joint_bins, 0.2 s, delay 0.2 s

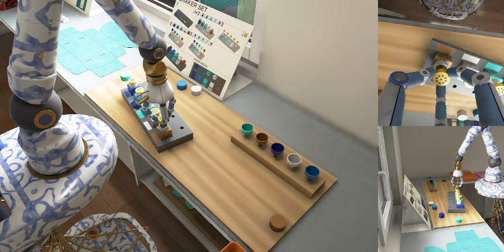R joints 1 17 -6 135 3 27 -77, 380 -39 120, 2 -1 -100, 39 92 0, 23, tips 0 -19 145, 16 10 145, -18 10 145. Torso joints 506. Base. Camera -40 -661 798, 47 55 -69, 75 -66 -2

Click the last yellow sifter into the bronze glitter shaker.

129 132 129 129 129 123 127 15 128 128 128 128 128 128 128 128 128 128 128 128 128
